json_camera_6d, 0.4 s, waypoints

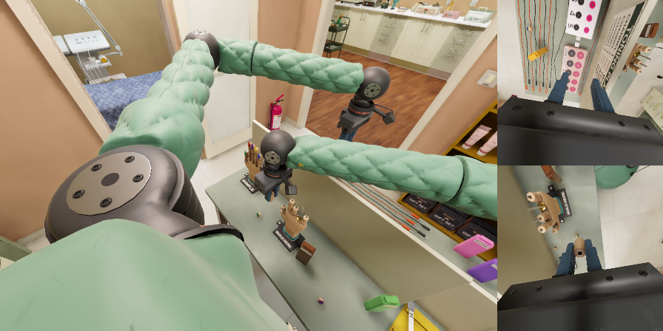R 73 98 645, 0 69 73, -80 44 -41, 18. L 342 -84 700, 0 69 73, -80 44 -41, 40. Base. Head 53 46. Camera 1675, 0 -69 -73
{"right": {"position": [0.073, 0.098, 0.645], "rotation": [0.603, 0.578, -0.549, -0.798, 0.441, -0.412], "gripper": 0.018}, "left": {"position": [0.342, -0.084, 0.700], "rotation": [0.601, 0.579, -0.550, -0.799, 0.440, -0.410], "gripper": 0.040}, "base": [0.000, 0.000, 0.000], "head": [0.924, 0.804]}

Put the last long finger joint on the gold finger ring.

{"right": {"position": [0.172, 0.099, 0.644], "rotation": [0.602, 0.577, -0.551, -0.798, 0.439, -0.412], "gripper": 0.001}, "left": {"position": [0.343, -0.084, 0.700], "rotation": [0.601, 0.579, -0.550, -0.799, 0.440, -0.410], "gripper": 0.040}, "base": [0.000, 0.000, 0.001], "head": [0.923, 0.802]}
